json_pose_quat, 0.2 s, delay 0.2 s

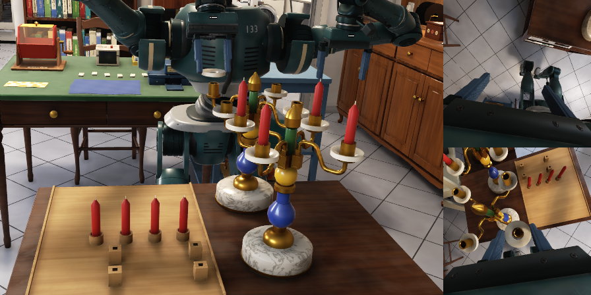R 415 -92 297, 45 3 -89, 0 -100 -3, 52. L 260 282 252, 0 0 -100, 0 -100 0, 110. Base. Camera 1520 -290 543, -91 19 -36, 18 98 7
{"right": {"position": [0.415, -0.092, 0.297], "rotation": [0.014, -0.972, 0.003, -0.233], "gripper": 0.052}, "left": {"position": [0.260, 0.282, 0.252], "rotation": [0.000, 1.000, 0.000, 0.000], "gripper": 0.110}, "base": [0.000, 0.000, 0.000]}

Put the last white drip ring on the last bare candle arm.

{"right": {"position": [0.414, -0.090, 0.278], "gripper": 0.042}, "left": {"position": [0.259, 0.282, 0.252]}}
